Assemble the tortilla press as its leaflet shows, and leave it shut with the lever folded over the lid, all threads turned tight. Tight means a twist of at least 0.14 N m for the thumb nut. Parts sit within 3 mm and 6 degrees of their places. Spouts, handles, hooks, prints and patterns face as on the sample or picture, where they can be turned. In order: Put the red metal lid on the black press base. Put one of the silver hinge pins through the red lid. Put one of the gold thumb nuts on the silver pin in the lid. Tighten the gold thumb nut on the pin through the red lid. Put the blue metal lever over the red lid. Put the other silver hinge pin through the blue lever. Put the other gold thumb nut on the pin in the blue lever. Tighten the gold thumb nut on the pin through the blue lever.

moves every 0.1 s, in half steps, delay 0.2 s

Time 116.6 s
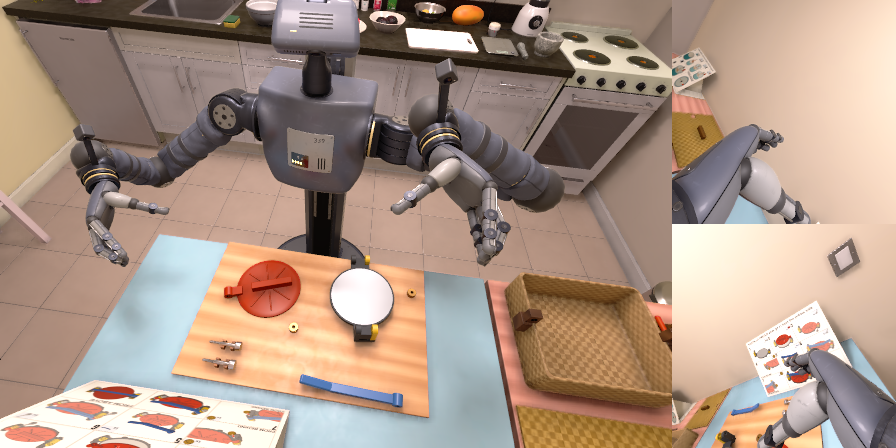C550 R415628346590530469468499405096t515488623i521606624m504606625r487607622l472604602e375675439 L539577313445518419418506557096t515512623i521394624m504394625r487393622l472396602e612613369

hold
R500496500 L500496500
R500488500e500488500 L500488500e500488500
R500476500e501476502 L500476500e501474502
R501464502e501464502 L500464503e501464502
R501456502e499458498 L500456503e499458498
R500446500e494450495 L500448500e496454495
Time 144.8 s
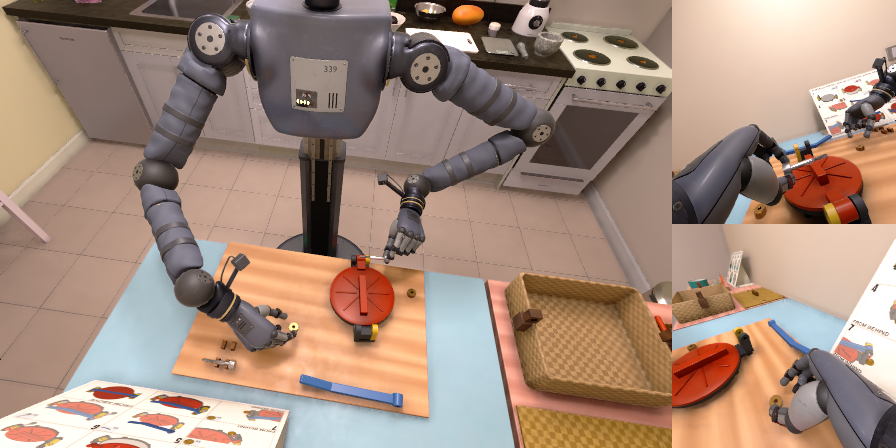C550 R483680322554577535554500416018t515524625i515569626m506543574r490540566l478539559e403636393 L546670363457567439494565576004t515466623i516439625m507455563r490458556l478459551e630610423

L511542511
R498500501 L501524502t507464481i507537479r500499500
R498500501500498500500 L500510500
hold
L500500500
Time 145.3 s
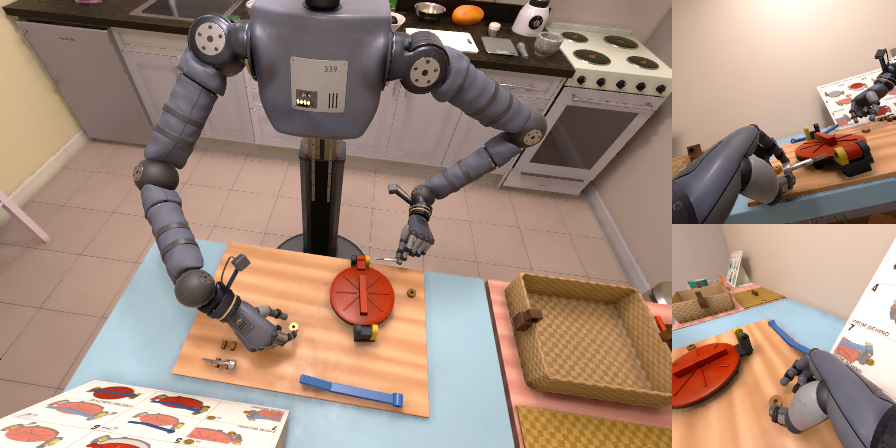C550 R483681322554577535554500416018t515524625i515569626m506543574r490540566l478539559e403636393 L555683370457562434491570571004t515466623i516439625m507455563r490458556l478459551e628615426

L500500500
L500500500498500501500
R500500500
hold
hold
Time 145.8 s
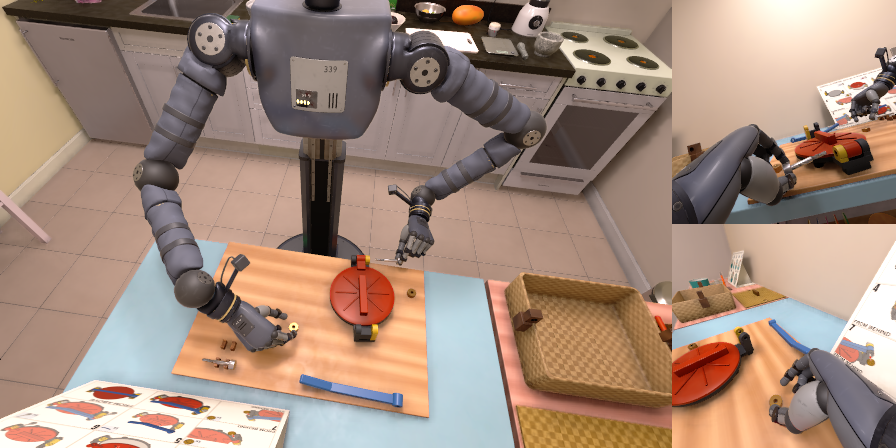C550 R483681322554577535554500416018t515524625i515569626m506543574r490540566l478539559e403636393 L555683370457561434491570571004t516466623i516439625m507455563r490457556l478459551e628615426

R504512502
R506522505
R508526507
R506524505t500501500i500498500
R506522505t500506499i501493499m500500499
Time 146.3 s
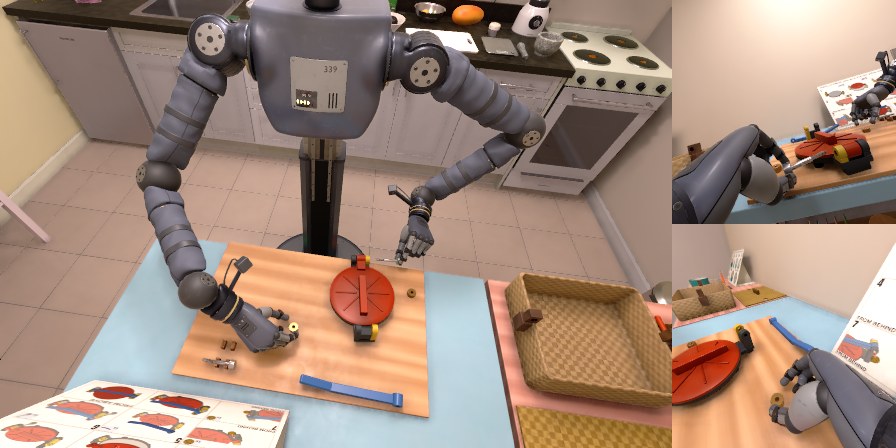C550 R484684323554577535554500416018t515524625i515569626m506543574r490540566l478539559e404637393 L555683370457561434491570571004t517466623i516439625m507455563r490457556l478459551e628615426

R505520504t500503500i500497500m500500501
R502512503t500505499i500495499m500500499
Rt500499500i500501500m500500501
Rt500499500
R500500500t499502500i500497500
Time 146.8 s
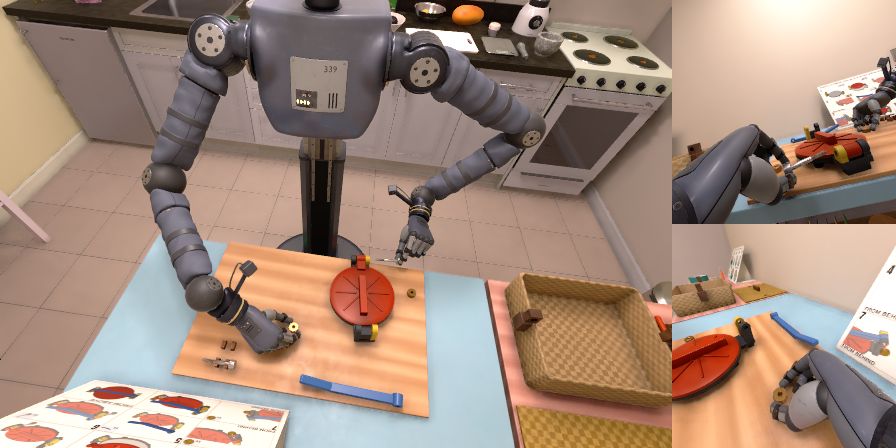C550 R486688323554577535554500416011t515528624i515564625m506543574r490540566l478539559e406639394 L555683370457561434491570571004t517466623i516439625m507455563r490457556l478459551e628615426

Rt500504500
Ri500495500
Rt500501500i500499500
Rt500505499i501494498m500500499r500500499
Rt500510497i501490496m500500497r500500497l501500497
Rt500511497i501490497
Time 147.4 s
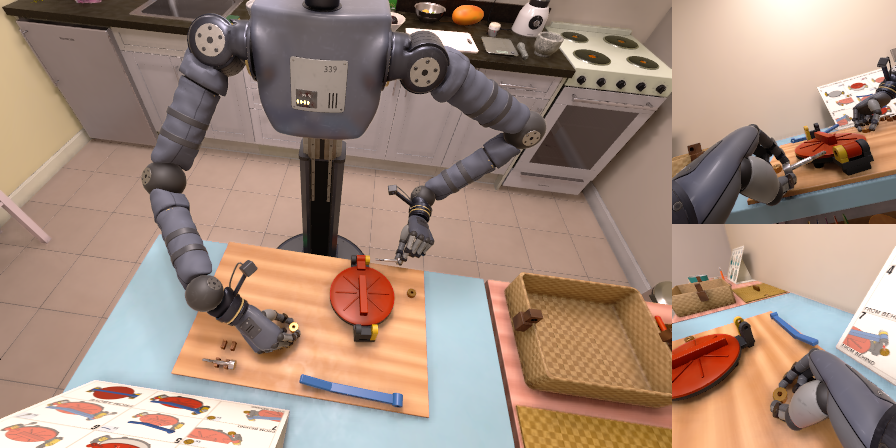C550 R486688323554577535554500416009t516529624i515563626m506543575r490540566l478539559e406639394 L555683370457561434491570571004t517466623i516439625m507455563r490457556l478459551e628615426

Rt500507498i501495499m500500497r500500497
Rt500505499i501496499m500500497r500500497l501500497
Rm500500497
Rm500500497r500501498l500501498
Rm500500497 L498498501500500497500
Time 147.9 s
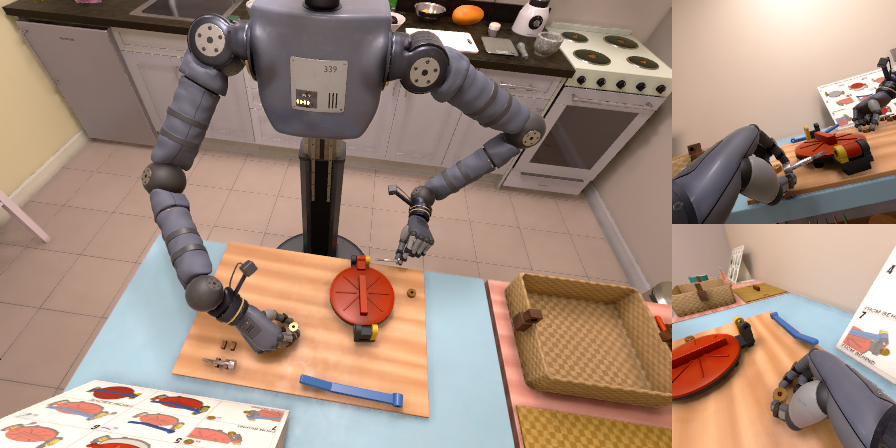C550 R486688324554577535554500416008t516530624i516562625m506544571r490540562l479539556e406639394 L555683370457561434491570571004t517466623i516439625m507455563r490457556l478459551e628615426

L494498502500502493500
Rr499501499l500501499 L491496502499504486500
L487494500499504483500
L486494501499504483500
L483496501500504490500
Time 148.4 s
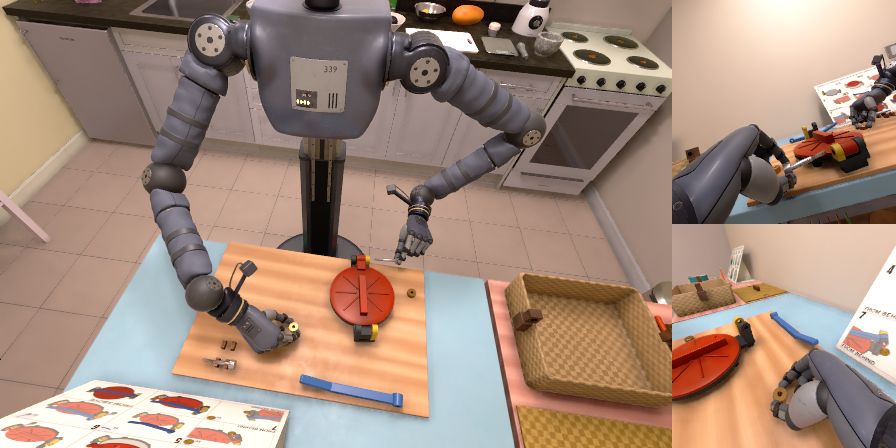C550 R486688323554577535554500416008t516530624i516562625m507544567r490541560l479540554e406639394 L554683370460563434496571571004t517466623i516439625m507455563r490457556l478459551e628615426

L480498500
L480500500
L481500502
L484500502e494510492
L486500501
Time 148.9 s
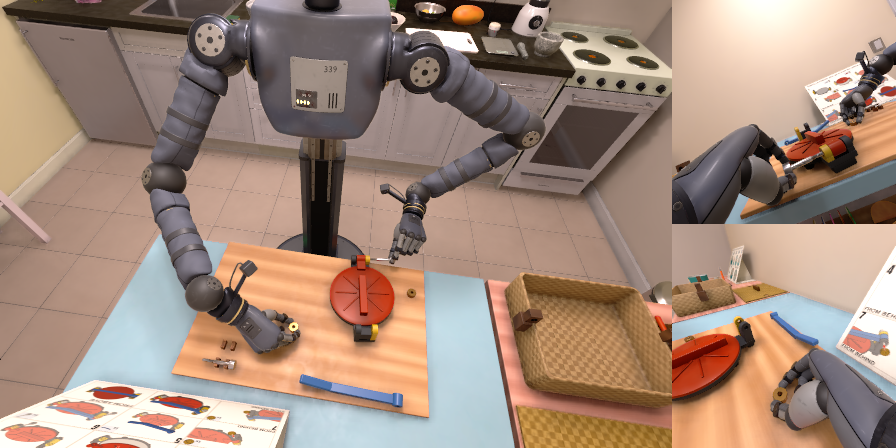C550 R486688323554577535554500416008t516530624i516562625m507544567r490541559l478541553e406639394 L550682370463566435503571571004t517466623i516439625m507455563r490457556l478459551e628616426

L492500499
L494500499t504464481
hold
L500498500
hold
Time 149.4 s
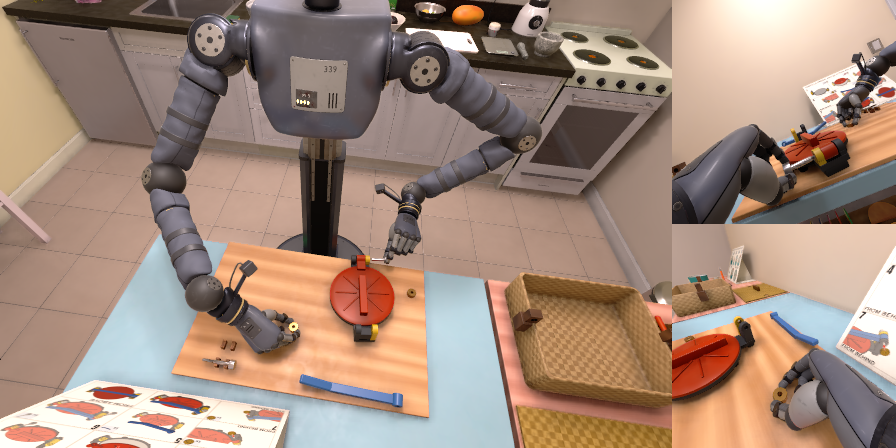C550 R486688323554577535554500416008t516530624i516562625m507544567r490541559l478541553e406639394 L546683370463566435503571571004t517466623i516439625m507455563r490457556l478459551e627618425

hold
hold
L488500501
L476502501500502503500
L469500499
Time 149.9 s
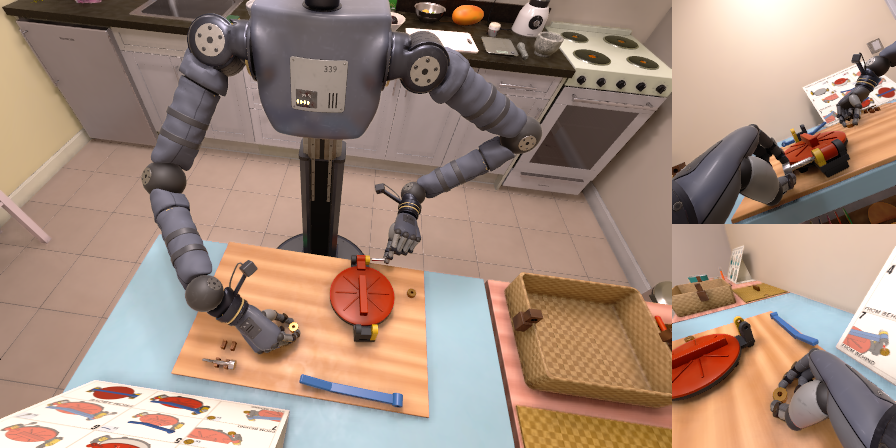C550 R486688323554577535554500416008t516530624i516562625m507544567r490541559l478541553e406639394 L546682370463566435503571571004t516466623i516439625m507455563r490457556l478459551e627618425

L467500500
L468500502
L473498501504500502500
L485498497515500503500
L496498495529502505500
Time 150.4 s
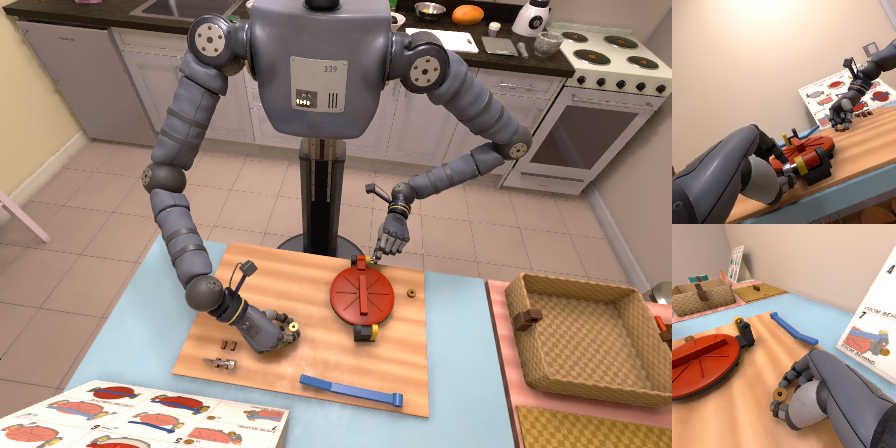C550 R486688323554577535554500416008t516530624i516562625m507544567r490541559l478541553e406639394 L538683370462566435503571571004t516466623i516439625m507455563r490457556l478459551e623624424

L502496493549502508500
L503496490563502510500
L501496489566502510500
L501496489564502511500e519444465
L501498492553502510500e513454465
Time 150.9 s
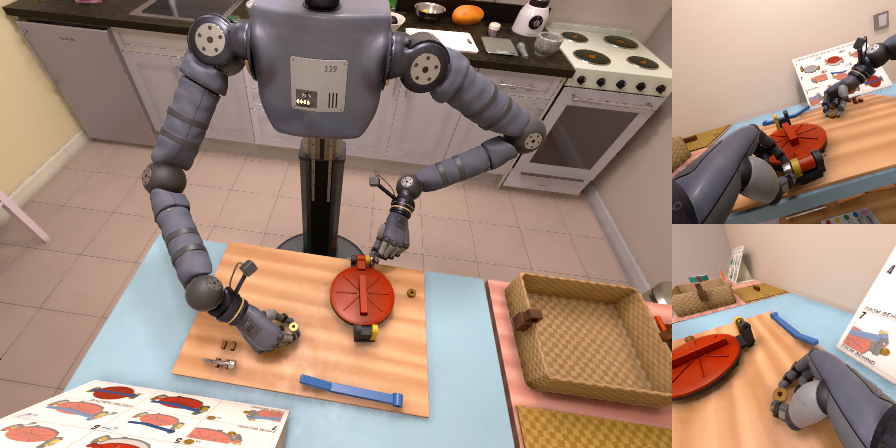C550 R486688324554577535554500416008t516530624i516562625m507544567r490541559l478541553e406639394 L537683370456583467500537593004t516466623i516439625m507455563r490457556l478459551e627616422

L501498494538502506500
L500498497522500503500
L502498499511500501500
hold
hold
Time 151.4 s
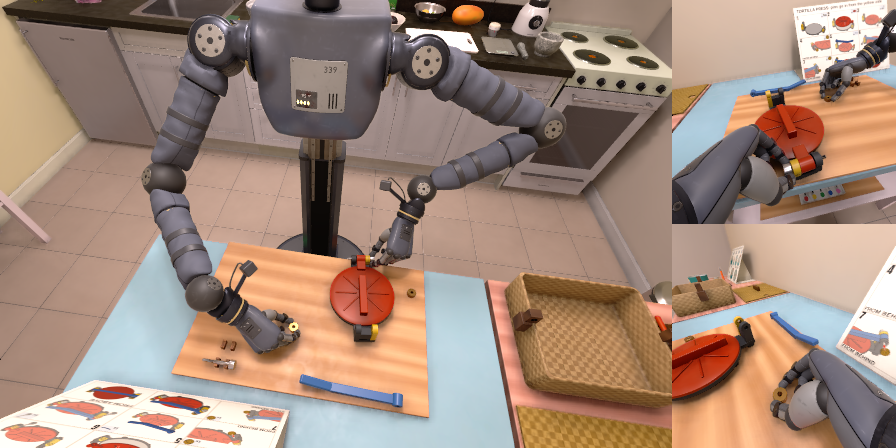C550 R486688323554577535554500416008t516530624i516562625m507544567r490541559l478541553e406640394 L537682370450587499500501600004t515466623i516439625m507455563r490457556l478459551e630606415

hold
R500484500
R501466502496494501500
R505464506482478506500
R512472516469462512500
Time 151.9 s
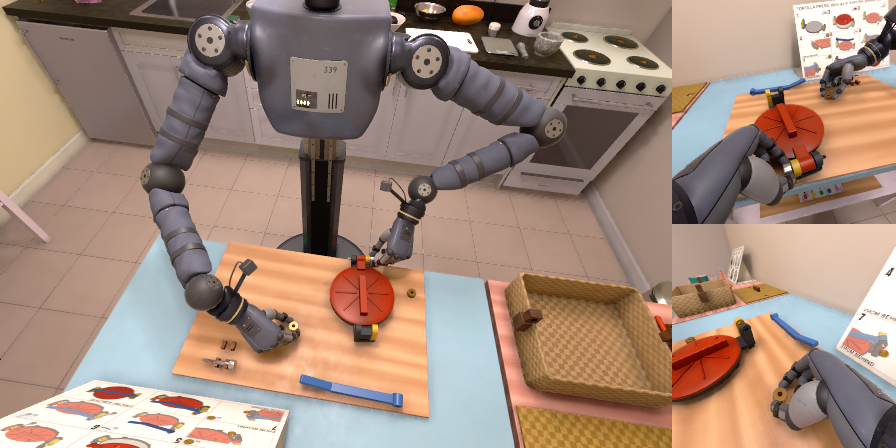C550 R486686323553577535555500416008t516530624i516562625m507544567r490541559l478541553e405639394 L537682370450587500500500600004t515466623i516439625m507455563r490457556l478459551e630606415

R519478528458446514500
R522482539452436517500e498484484
R527484548448432515500e497484487
R527488552447432513500e497490492
R527492555447430510500
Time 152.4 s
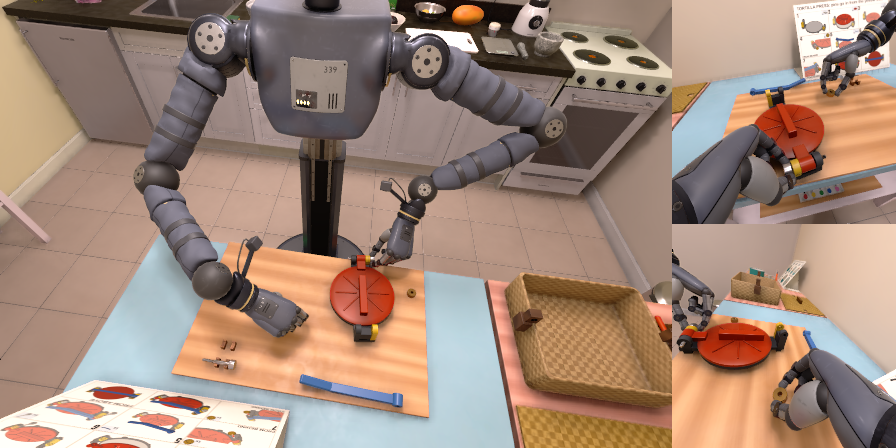C550 R489680330529593523586485452008t516530624i516562625m507544567r490541559l478541553e404636390 L537682370450587500500500600004t515466623i516439625m507455563r490457556l478459551e630606415

R527494555446430509500
R528496556446430506500
R527498558445430504500
R525500559447430503500t501507498m500501499r500501499
R525502559447430503500t501508498i500494499m500501498l500500499
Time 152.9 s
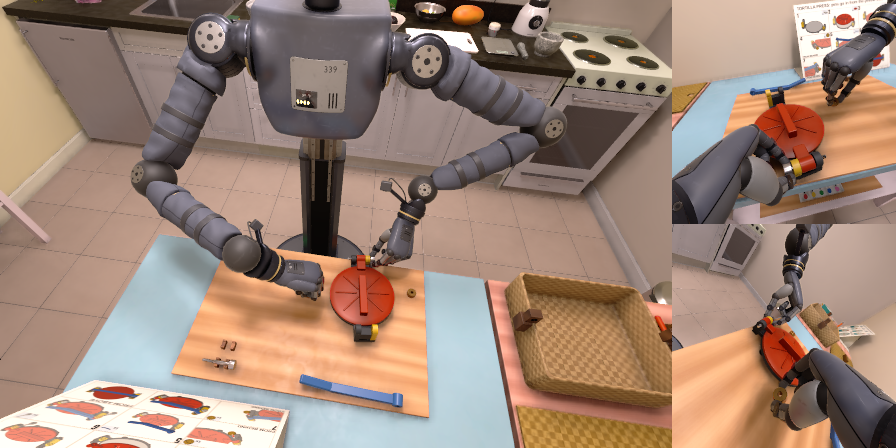C550 R496678344517598487596487523008t516530624i516562625m507544567r490541559l478541553e403634389 L537682370450587500500500600004t515466623i516439625m507455563r490457556l478459551e630606415

R527504558447428500500t501509497i501492498m500501498r500501498
R527506555448428497500t501510497i501490497m500500498r500501498l500501498
R526508553448428497500t501511497i502489496m500500498r500501498
R525508552448430497500i502488496
R525510549448430495500
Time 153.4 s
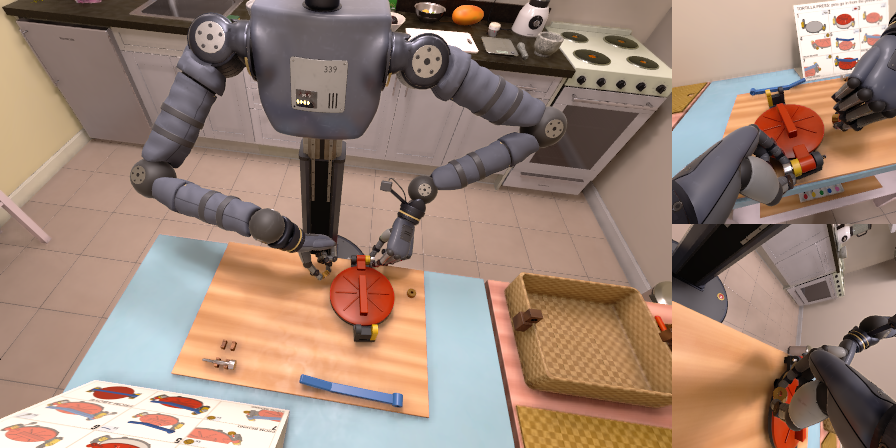C550 R504679358536582456560515579008t516531624i515562625m507545564r490542557l478541552e403634390 L537682370450587500500500600004t515466623i516439625m507455563r490457556l478459551e630606415

R524512542451432495500
R522514531459442496500
R519512521466452496500
R511510511476466495500t500510497i501491497
R506508505486480498500t500508498i501492498
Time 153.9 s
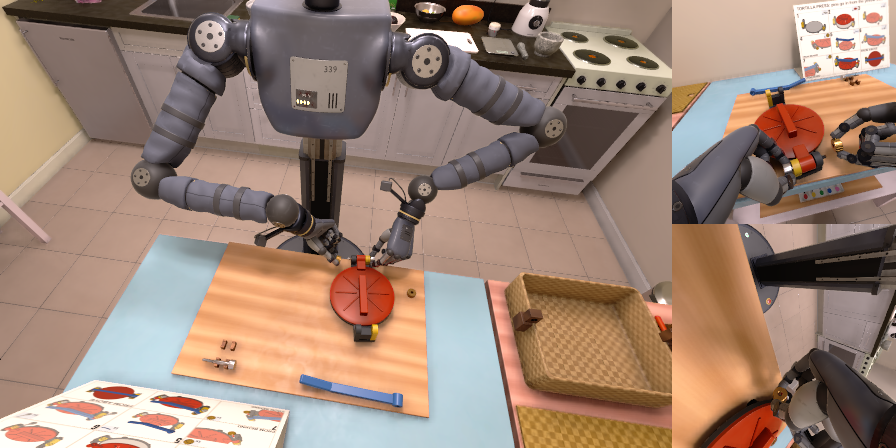C550 R512681369567560456510552585008t516531624i516562625m507545563r490543556l478542551e404634389 L537682370450587500500500600004t515466623i516439625m507455563r490457556l478459551e630606415

R501504502493490500500t500504499i500496499
R500502500m500500501r500500501l501500501
R500500500m500500502l501499502
R501500502500500500500r500499502
hold
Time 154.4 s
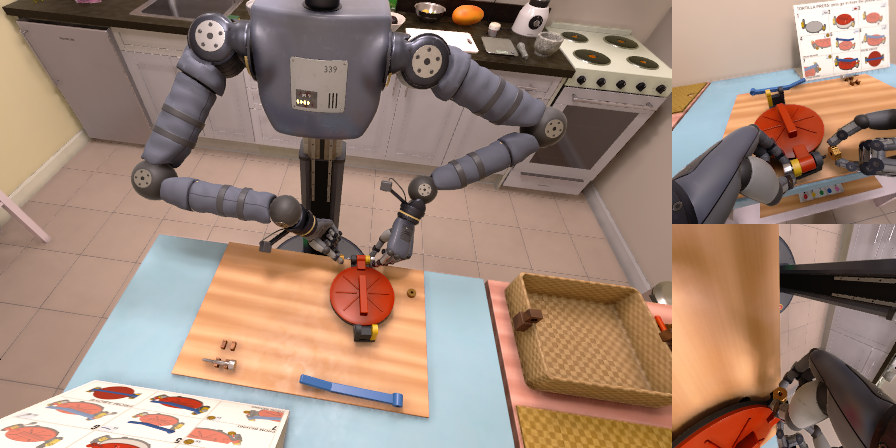C550 R513683370573555460499561580009t516530624i515563625m507545564r490543557l478542551e405633388 L537682370450587500500500600004t515466623i516439625m507455563r490457556l478459551e630606415

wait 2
R503498498499498496500
R508498497500494493500
R510500497501496494500
R512500499500498497500
R511500501
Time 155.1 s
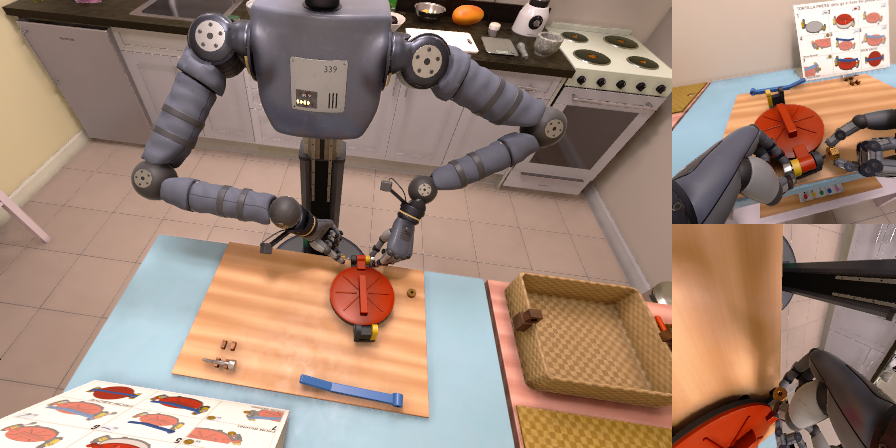C550 R514682370576553461498561579009t516530624i515563625m507545565r490542558l479541553e405633388 L537682370450587500500500600004t515466623i516439625m507455563r490457556l478459551e630606415

R511500501
R511500501
R508500501
R506500501
hold
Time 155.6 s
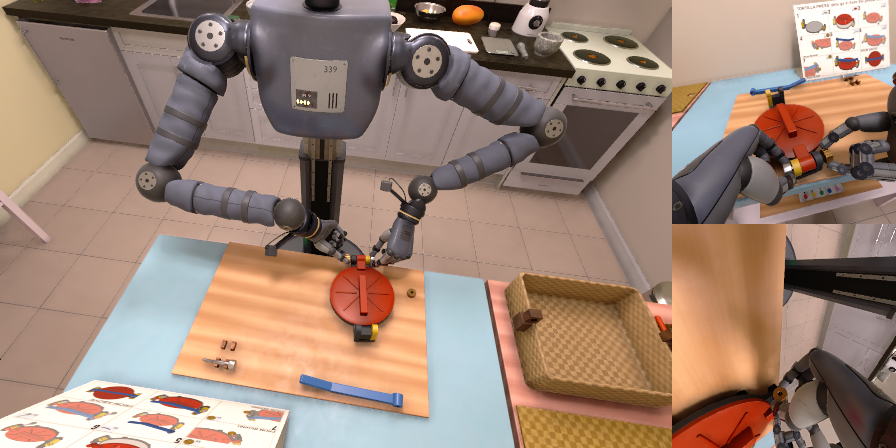C550 R518683370577552462499561580009t516530624i515563625m507545565r490542558l479541553e407634387 L537682370450587500500500600004t515466623i516439625m507455563r490457556l478459551e630606415

hold
L498500501501500502500
hold
hold
R500498497514500499500t499506498i501493498m500500501 L500500503479500499500t505466483i507534481m500499499
R502498496530500500500t499507498i501492498m499500500r500501499l500500499 L499500506456500498500t504471487i506530485
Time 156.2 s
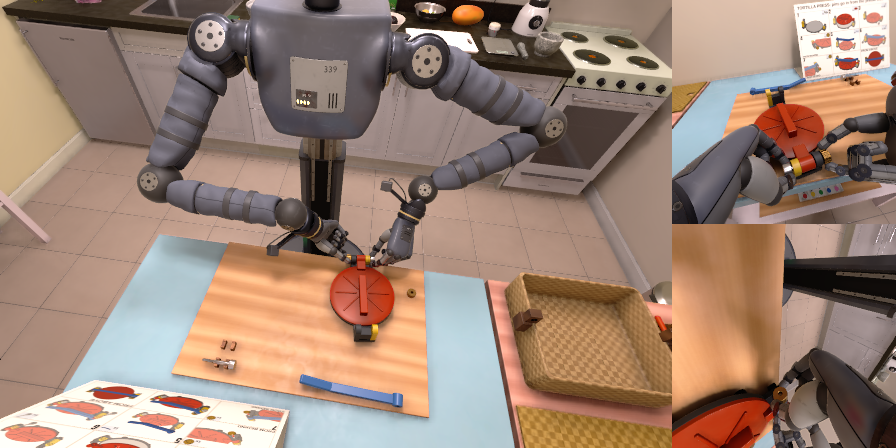C550 R518683370577552462498561580009t516530624i515563625m507545565r490542558l479541553e408634386 L537682370450587500500500600004t515466623i516439625m507455563r490457556l478459551e630606415

R502498496538500501500t500508498i502491498m500500499r500501498l500501499 L500500507447500500500t503475490i505526488
R501498494541500501500t501509498i502489497m500500498 L500502507443500501500t503477491i505524490
R501498494543500500500t501507499i501491498l500501499 L499504508438500502500t503479492i504522491
R499500496544500499500r500500499 L499504508436500502500t503480493i504520492
R500500493550500499500 L498506507430500501500t502481493i504519492
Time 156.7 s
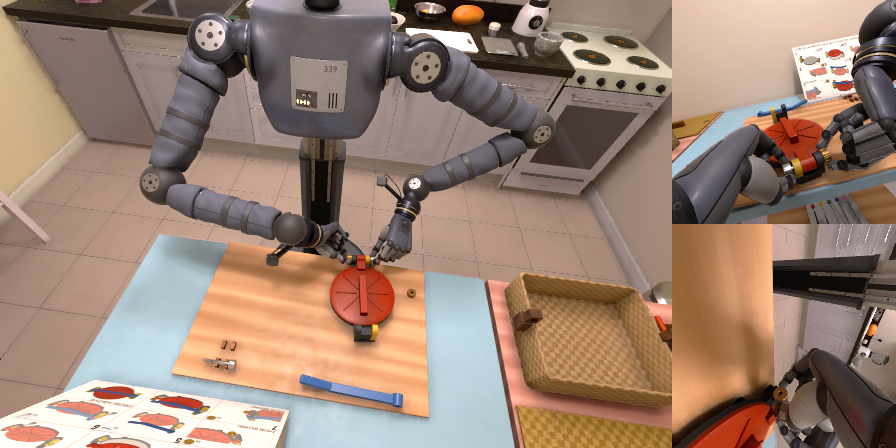C550 R518682370577560477499538593008t514531624i516563625m507545564r490543557l478542552e411634384 L537682370451581469500535594005t515467624i515439625m507455562r490457556l478459551e629612421

R501500494547500499500t501505499i501494499e533504490 L496506508434500500500t501487496i502513496
R502500496527500499500t500501500i500499500 L496502505460502500500t500497499i499503499
R500500500497500502500t500499500i500501500 L497500500494502499500t500501500i499499500
R500500507456502508500t500497500i500502500 L498496494533500500500t500502500i500498500
R501502512424504513500t500496500i500503500 L500492493557500499500t500503500i500498500
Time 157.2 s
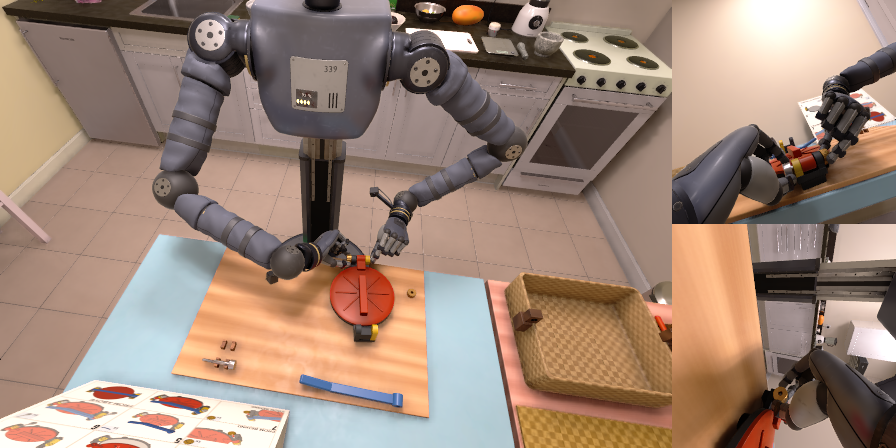C550 R518682369577564501499500600009t515531624i516563626m507544563r490543556l478542551e418635382 L537683370450554432500578562007t516468624i516438625m507455562r490457556l478459551e622626426

R501502512420504511500e466470488 L500492493562500498500i500498500
R502500509428506508500t500499500i500503500m500500502r500499502l500499501 L501494492557500499500i500499500
R502502509430506508500t501502500i500496499m500499508r500498507l501498506 L501496492554500501500t500499500m500502506r500502505l500502504
R503504508432506507500i500494499m500499511r500498509l501497508 L501496492553500500500t500496501i500503501m499502512r500503510l501502509
R502506506432508504500t501508498i501489497m500500507r500499506l501499505e510548543 L501496494553500500500r500502509l501502508e511458461
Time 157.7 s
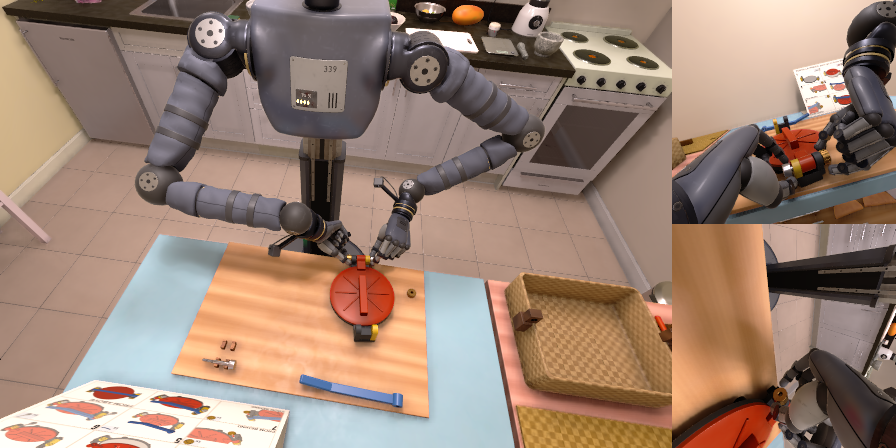C550 R518683370571559462499555584014t515527624i515567626m507544564r490542557l478542551e411630381 L537682370450578461500544590012t515471624i515435625m507455562r490457556l478459551e628615424

R501506504434510506500t501514496i502485495m500501499r500500499l501500500 L501496494551500501500t500499500i499500500e506458452
R502504499452508504500t500513497i502487496m500500497l500500497 L501498494536500500500t500497499i500503499
Rt501513497i502488497m500500497
R500498497516502501500t501513496i502487496m500500497r500500497l500500498 L502502503487500500500t501495499i501504499
R499494496547502502500t501514496i502485495m500500497l501501498 L502502506463500498500t501490497i501509497m500500498r500500498l500499499
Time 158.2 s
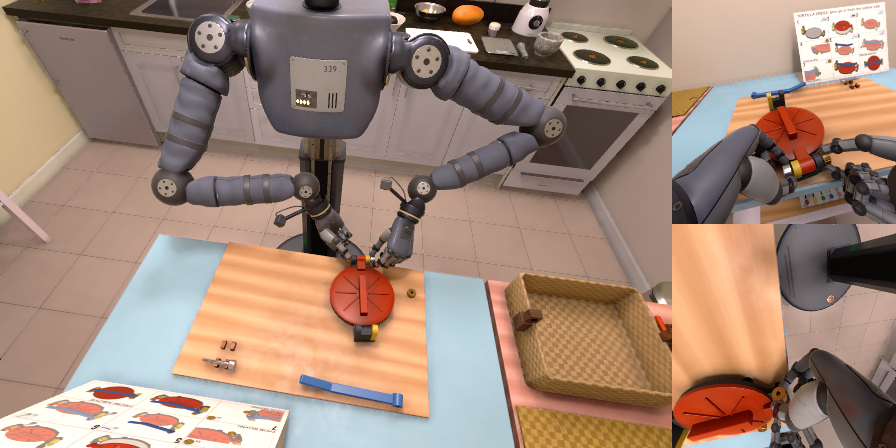C550 R519683371565531431500591541008t515530624i516561625m507544571r490540562l479539557e413640390 L537682369450586498500502600008t515470625i515437625m506457574r490460566l479461559e630606415

R500494493564500501500t502517495i503483494m500500497r500500497l501501498e500460457 L502502509452500499500t501484495i502515495m500500497r500500497l500500497
R500494490573500500500e503482480 L500504507444500500500t501483494i503517494m500500497r500500497l501500497
R499492488578500500500m500500497r500501498l500501498e514516509 L500504507440500501500t501482494i503517494m500500497r500500497l501500497
R499494488581500501500t504515496i502484495m500500497e537540525 L499504508436500502500m500500497r500500497
R499496486588500500500t504514496r499501498e553536517 L499506508430500501500m500500497r500500497l500500498
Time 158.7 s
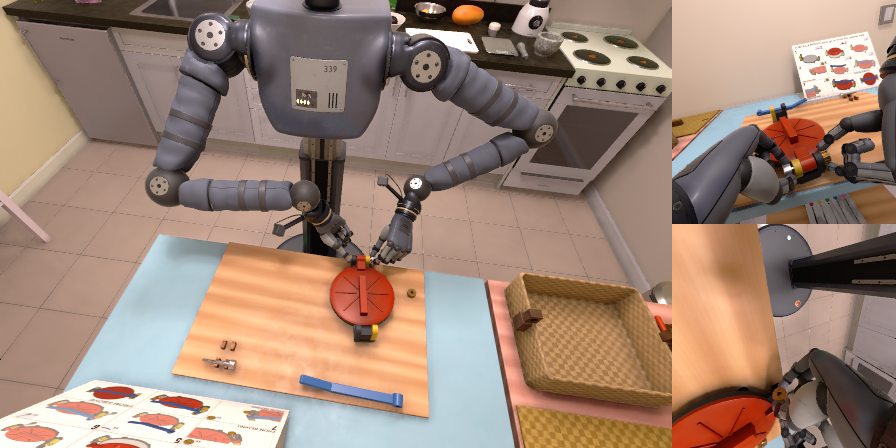C550 R519683371564557448500567574007t514531624i516561625m507544567r490540559l479540553e413635384 L537682370450582471501533594005t516468624i516439625m506456571r490460563l479461557e629611421

R499498486590500499500t503510497i501488496m500501499 L499508508432500500500t500487496i502513496
R500498490559500498500t501504499i501496499m500500501r500500501 L499506506456500501500t500496499i501504499m500500501r500500501l501500500
R500500497516500498500t499500500i500501500 L498500501488500501500t500501500i500499500m500500502l500500501
R499502506464500500500t499498500i500502500 L499496496527500499500t500502500i500498500
R499504511424500503500t500496500i500502499 L500492490557500499500t500503500i500498500
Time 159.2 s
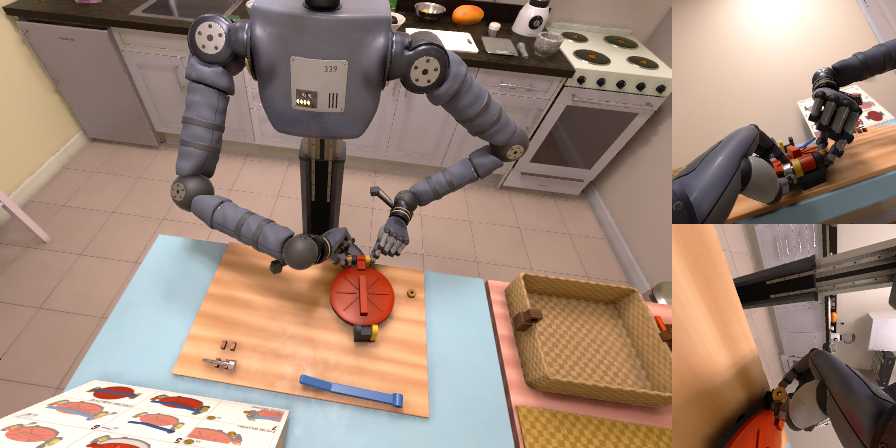C550 R519682370564577498500502600008t514531624i516562626m507544564r490541557l479541552e425641386 L537683371450554432500578562006t516468624i516438625m506456568r490460560l479461554e622626425

R498506514411500503500i500502500e448494515 L500492490567500499500
R501506512414500500500 L500494493567500499500
R500504507419500499500t501502500i499499500m499500510r500499508l500498508 L501494492564500501500t499498500i499502500m500500504r500500504l500500504
R499506506425500497500t501506499i500494498m499500509r500499507l500498507e482516532 L500496493560500502500t500494499i500506499m500500503e514454466
R499506506429500499500t501500501i500498500r500499506l500499506 L500498493556500500500t499496500i499503500m500500503e507458454
